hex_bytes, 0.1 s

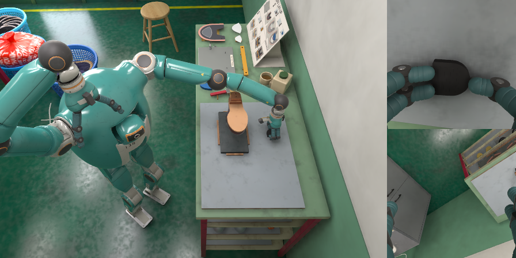R -287 653 488, 16 98 -11, 58 -1 82, 126, tips 0 -75 146, 12 74 147, -12 74 147. L 367 1207 834, 1 100 -2, -10 2 99, 35, tips 0 27 129, 12 -25 130, -12 -26 130. Base. Camera 1225, -2 81 58, 100 2 0

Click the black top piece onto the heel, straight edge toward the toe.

8008008008008008000008008008008008008008008008008017FF7FC800800800D6F800800800800800800800800800800800800
